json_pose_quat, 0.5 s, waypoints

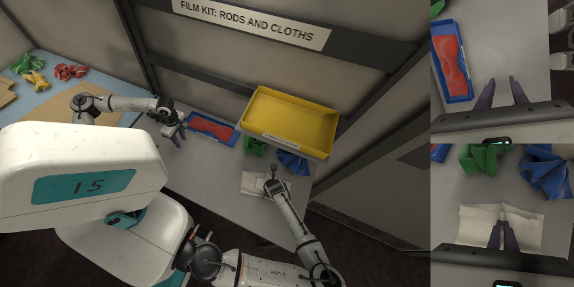R 456 -352 17, 37 5 -93, 15 -99 0, 10. L 443 113 127, 0 -9 -100, -100 1 0, 40. Base. Camera 77 -259 973, 44 22 -87, 43 -90 -1
{"right": {"position": [0.456, -0.352, 0.017], "rotation": [0.014, -0.979, -0.072, -0.192], "gripper": 0.010}, "left": {"position": [0.443, 0.113, 0.127], "rotation": [0.032, 0.701, -0.712, 0.030], "gripper": 0.040}, "base": [0.000, 0.000, 0.000]}

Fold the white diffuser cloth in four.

{"right": {"position": [0.448, -0.352, 0.058], "rotation": [0.013, -0.979, -0.071, -0.190], "gripper": 0.005}}
